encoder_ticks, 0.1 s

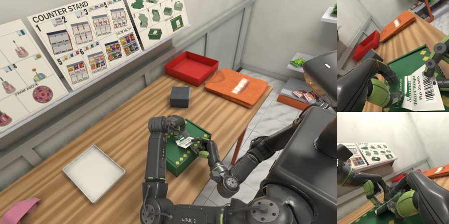R joints 25 0 -83 103 102 112 -50, 401 31 124, 97 11 -22, 21 -84 50, 0, tips 11 35 123, 16 55 124, 7 44 67, -10 40 59, -21 40 54. L joints 55 26 -50 93 -103 70 155, 498 12 97, 3 -14 -99, -25 96 -14, 22, tips 18 -28 125, 23 -64 125, 6 -64 125, -10 -41 66, -21 -39 60. Torso joints 378. Base. Camera 94 445 816, 53 -49 -70, -72 -69 -6
2332,2048,1100,3216,3207,3317,1474,0,11,35,123,16,55,124,7,44,67,-10,40,59,-21,40,54,2678,2340,1477,3105,876,2847,3811,22,18,-28,125,23,-64,125,6,-64,125,-10,-41,66,-21,-39,60,378,0,0,2048

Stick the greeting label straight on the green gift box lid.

2308,2073,1089,3247,3157,3278,1406,0,16,35,124,15,61,125,7,43,69,-10,40,61,-21,40,55,2669,2341,1476,3099,875,2839,3798,24,10,-25,125,23,-64,125,6,-65,125,-10,-41,66,-21,-39,60,377,0,0,2048
